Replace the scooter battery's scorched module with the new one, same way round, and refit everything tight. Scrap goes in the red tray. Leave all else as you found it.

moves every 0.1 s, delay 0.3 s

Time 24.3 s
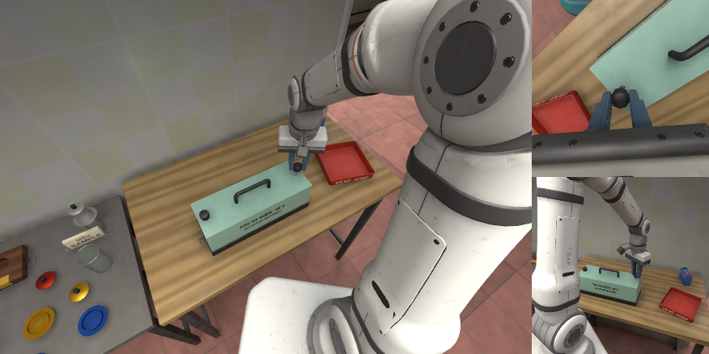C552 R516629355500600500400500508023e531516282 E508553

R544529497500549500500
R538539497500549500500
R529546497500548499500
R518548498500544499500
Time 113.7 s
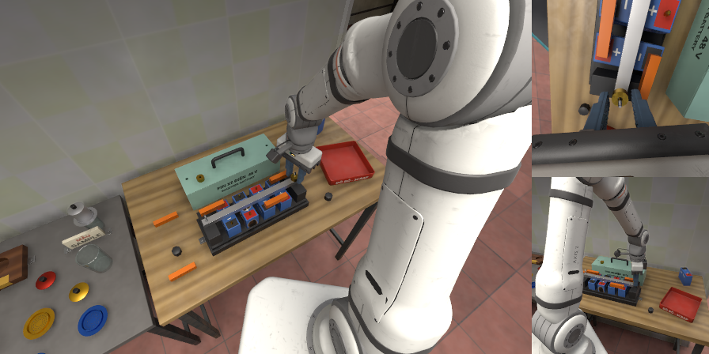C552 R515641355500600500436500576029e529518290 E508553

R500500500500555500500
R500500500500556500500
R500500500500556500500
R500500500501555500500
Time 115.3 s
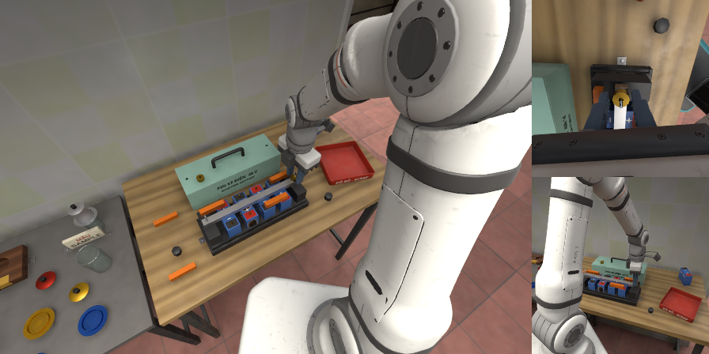C552 R515642355500600500551500414029e529518290 E508553

R500500500501555500500
R500500499501555500500
R500500499500556501500
R500500500500552501471
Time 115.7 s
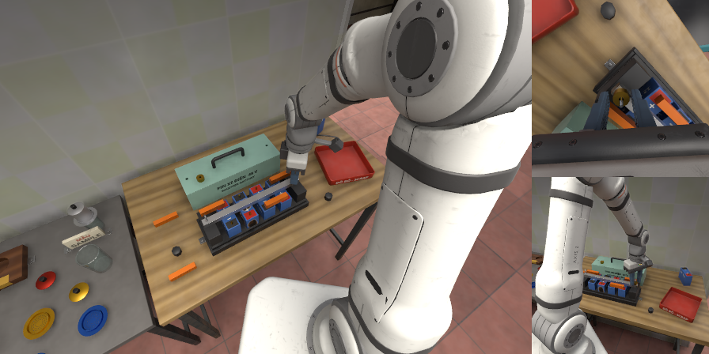C552 R515642355500600500472500404029e529518290 E508553

R500500501500533500500
R500500500500509500500
R500500500500479500500
R500500500500456500500
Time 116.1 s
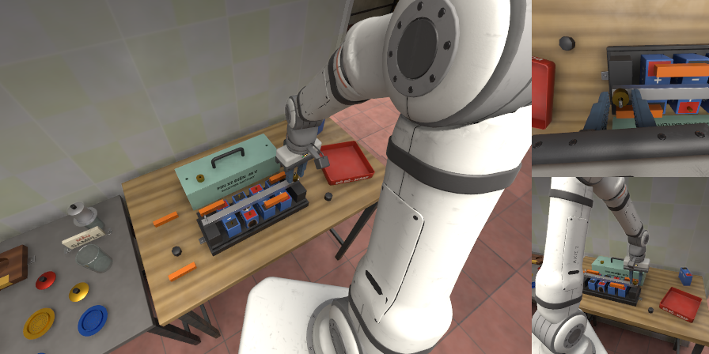C552 R514642355500600500413500451027e529518290 E508553

R500500500500446499500
R501500500500444499500
R501500500500444500500
R501500501500445500500
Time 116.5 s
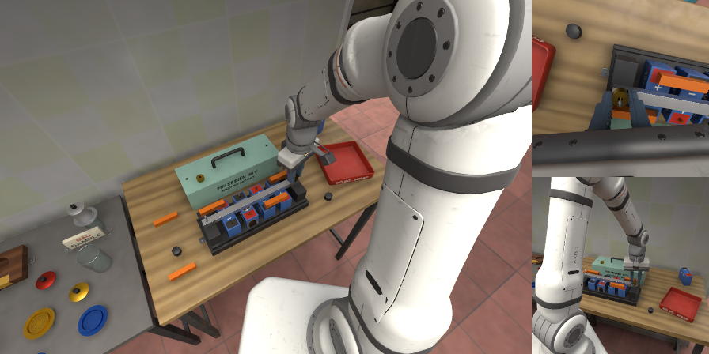C552 R514642355500600500438500422021e529518290 E508553

R501499501500445500500
R501499501500444500500
R501500501500444500500
R501500501500445499500
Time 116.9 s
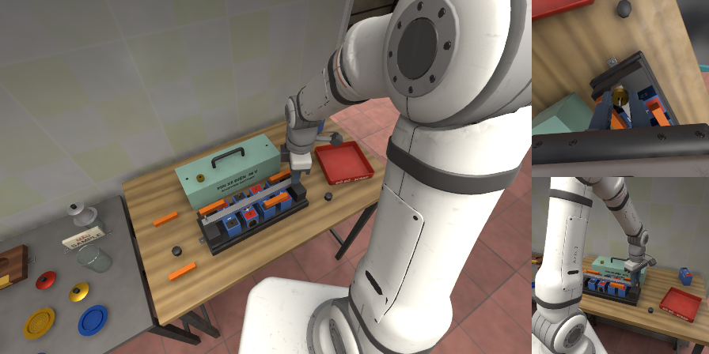C552 R514642355500600500515500401021e529518290 E508553

R501500501500445499500
R500500501500444499500
R500499501500444499500
R500499502500444499500
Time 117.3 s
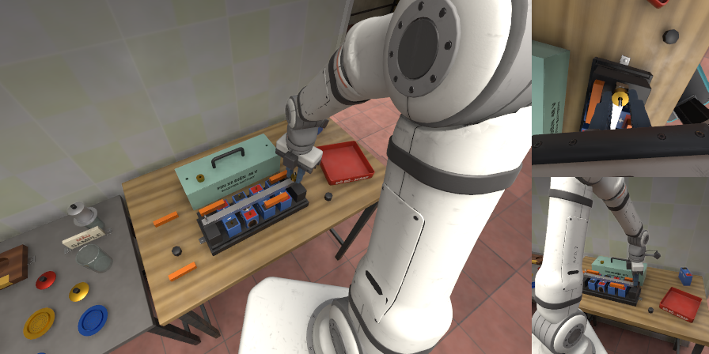C552 R514642355499600500583500445021e529518290 E508553

R500500502501445499500
R500500502501445500500
R500500501501444500500
R499500501501444500500
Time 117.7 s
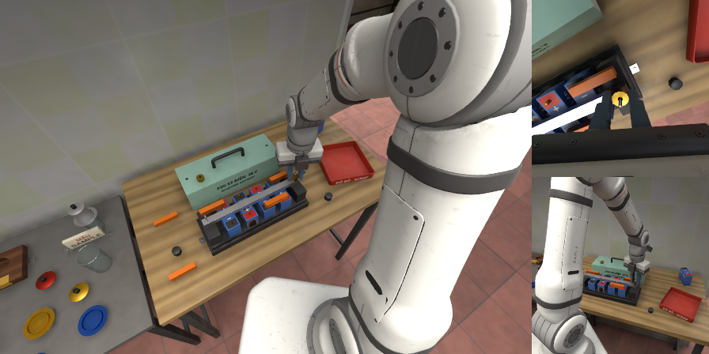C552 R515641355500600499597501524021e529518290 E508553

R499499501500445499500
R499499501500445499500
R499500501501444500500
R499500501500444500500
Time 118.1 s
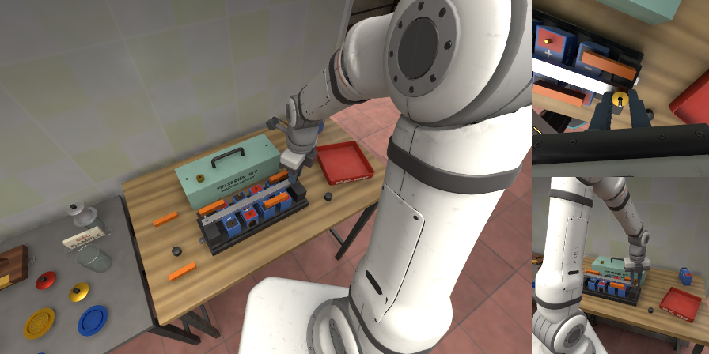C552 R515641355500600499548501588021e529518290 E508553

R499500501500444500500
R499500500500444500500
R499499500500445500500
R499499500500445500500
